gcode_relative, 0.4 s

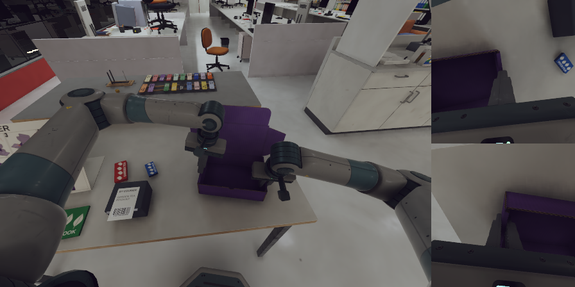R 494 -137 819, 28 0 -96, 1 100 0, 9. L 497 114 872, 0 18 -98, 0 98 18, 0. Base. Head 7 44. Camera 131 9 1383, 71 9 -70, 12 -99 0

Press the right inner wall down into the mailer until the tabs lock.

T1 G91 G1 X0.6 Y0.2 Z-0.4 A0.0 B0.1 C0.0 S7.9
T2 G91 G1 X9.0 Y-37.3 Z44.2 A-17.1 B-2.3 C-0.2 S0.0
